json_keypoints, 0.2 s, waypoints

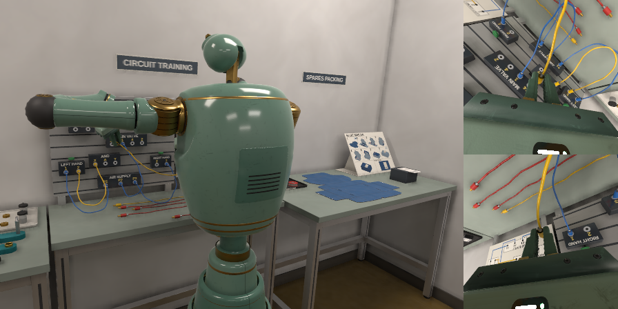R 438 3 195, 50 -16 -85, 28 96 -2, 12. L 445 305 294, 54 -30 -78, -26 83 -50, 12. Base. Camera -888 559 523, 84 -51 -20, -51 -86 5
{"right": {"points": [377.7, 22.1, 296.9, 433.1, -12.1, 194.9, 441.9, 18.4, 194.4]}, "left": {"points": [380.0, 340.7, 387.6, 441.1, 317.9, 285.6, 449.5, 291.7, 301.4]}, "base": [0.0, 0.0, 0.000]}

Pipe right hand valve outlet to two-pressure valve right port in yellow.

{"right": {"points": [390.0, 63.8, 298.0, 451.1, 45.3, 195.9, 453.3, 65.2, 195.6]}, "left": {"points": [389.4, 388.5, 357.0, 451.2, 345.9, 262.8, 453.3, 329.3, 273.8]}}
